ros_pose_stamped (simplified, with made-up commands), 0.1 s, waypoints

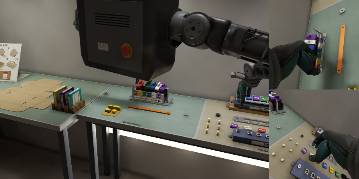R 424 -327 173, 0 0 -100, 94 35 0, 36, tips 15 21 124, 24 72 125, 6 73 125, -10 40 66. L 419 231 138, -15 42 -90, -86 39 33, 35, tips 15 -12 124, 15 -81 125, 6 -43 74, -10 -40 66. Base. Camera -686 -541 650, 74 55 -38, 60 -80 0
right_pose: {position: {x: 0.4241, y: -0.3268, z: 0.1727}, orientation: {x: -0.571, y: -0.821, z: -0.002, w: 0.001}}
right_gripper: {position: 0.0363}
right_thumb: {thumb_x: 0.0148, thumb_y: 0.0213, thumb_z: 0.1244}
right_index: {index_x: 0.0235, index_y: 0.0725, index_z: 0.1252}
right_middle: {middle_x: 0.0059, middle_y: 0.0726, middle_z: 0.1255}
right_ring: {ring_x: -0.0098, ring_y: 0.0400, ring_z: 0.0655}
left_pose: {position: {x: 0.4187, y: 0.2309, z: 0.1376}, orientation: {x: -0.506, y: 0.832, z: 0.223, w: 0.046}}
left_gripper: {position: 0.0353}
left_thumb: {thumb_x: 0.0149, thumb_y: -0.0120, thumb_z: 0.1240}
left_index: {index_x: 0.0147, index_y: -0.0812, index_z: 0.1253}
left_middle: {middle_x: 0.0062, middle_y: -0.0434, middle_z: 0.0743}
left_ring: {ring_x: -0.0101, ring_y: -0.0399, ring_z: 0.0659}
base: {forward: 0.0000, left: 0.0000, turn_left: 0.000}

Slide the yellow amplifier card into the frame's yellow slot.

right_pose: {position: {x: 0.4235, y: -0.3269, z: 0.1727}, orientation: {x: -0.570, y: -0.821, z: -0.001, w: 0.000}}
right_thumb: {thumb_x: 0.0147, thumb_y: 0.0214, thumb_z: 0.1244}
right_index: {index_x: 0.0235, index_y: 0.0730, index_z: 0.1251}
right_middle: {middle_x: 0.0058, middle_y: 0.0729, middle_z: 0.1250}
right_ring: {ring_x: -0.0098, ring_y: 0.0404, ring_z: 0.0655}
left_pose: {position: {x: 0.3667, y: 0.2669, z: 0.1076}, orientation: {x: -0.369, y: 0.916, z: 0.129, w: -0.086}}
left_gripper: {position: 0.0364}
left_thumb: {thumb_x: 0.0143, thumb_y: -0.0117, thumb_z: 0.1240}
left_index: {index_x: 0.0147, index_y: -0.0811, index_z: 0.1253}
left_middle: {middle_x: 0.0062, middle_y: -0.0434, middle_z: 0.0744}
left_ring: {ring_x: -0.0101, ring_y: -0.0399, ring_z: 0.0660}
base: {forward: -0.0002, left: 0.0006, turn_left: 0.000}
